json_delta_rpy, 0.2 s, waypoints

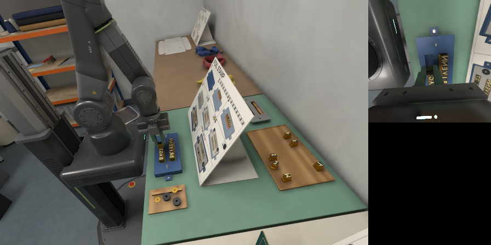R 257 -55 56, 0 0 -100, 100 0 0, 17. Base. Camera 370 -568 541, -1 78 -62, 98 -10 -14

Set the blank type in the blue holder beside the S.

{"arm": {"position": {"x": 1.2, "y": -0.4, "z": -15.2}, "rotation": {"roll": 0.0, "pitch": -0.1, "yaw": -0.5}, "grip": 0.00}}
